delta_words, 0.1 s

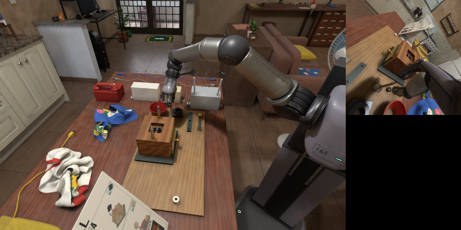R -15 499 675, 0 100 0, -38 0 -92, 28, tips 13 18 105, 20 59 105, 6 59 105, -9 34 56. Base. Camera 1501, -1 65 76, 100 1 0

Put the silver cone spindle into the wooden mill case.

R down 28 tipaway 0 open 1t500500500i501500500m500500500r500500500 B500500500
